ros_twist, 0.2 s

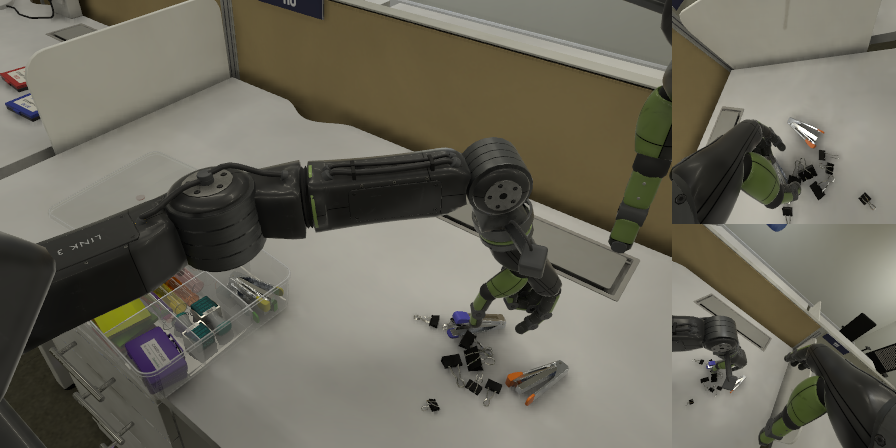R 489 -224 370, 0 0 -100, 100 0 0, 96, tips 15 -12 123, 21 106 124, 4 106 125, -13 107 122, -28 104 102. L 570 -129 75, -22 18 -96, -67 69 28, 33, tips 15 -13 124, 15 -80 125, 6 -44 74, -10 -40 66, -21 -39 60. Camera 79 -247 618, 60 48 -64, 63 -78 1

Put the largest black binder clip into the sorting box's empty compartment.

right_twist: {linear: {x: 0.000, y: 0.000, z: 0.000}, angular: {x: 0.00, y: 0.00, z: 0.00}}
right_gripper: {position: 0.096}
right_thumb: {thumb_x: 0.000, thumb_y: 0.000, thumb_z: 0.000}
right_index: {index_x: 0.000, index_y: 0.000, index_z: 0.000}
right_middle: {middle_x: 0.000, middle_y: 0.000, middle_z: 0.000}
right_ring: {ring_x: 0.000, ring_y: 0.000, ring_z: 0.000}
right_little: {little_x: 0.000, little_y: 0.000, little_z: 0.000}
left_twist: {linear: {x: -0.025, y: -0.002, z: -0.094}, angular: {x: 0.00, y: 0.00, z: 0.00}}
left_gripper: {position: 0.033}
left_thumb: {thumb_x: 0.000, thumb_y: 0.000, thumb_z: 0.000}
left_index: {index_x: 0.000, index_y: 0.000, index_z: 0.000}
left_middle: {middle_x: 0.000, middle_y: 0.000, middle_z: 0.000}
left_ring: {ring_x: 0.000, ring_y: 0.000, ring_z: 0.000}
left_little: {little_x: 0.000, little_y: 0.000, little_z: 0.000}
